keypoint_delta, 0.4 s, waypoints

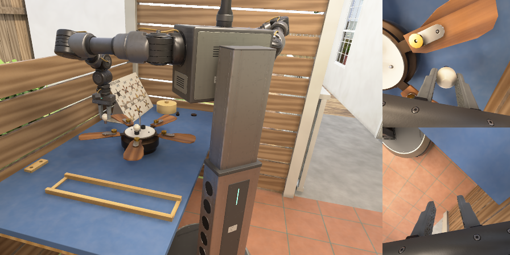R 271 370 1569, 0 100 0, -65 0 76, 40. L -427 503 1283, -1 100 0, -97 -1 24, 32. Base. Camera 1436, 2 39 92, 100 -6 0

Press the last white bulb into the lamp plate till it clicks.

R500500500 L646500530511501497489500503 B500500500
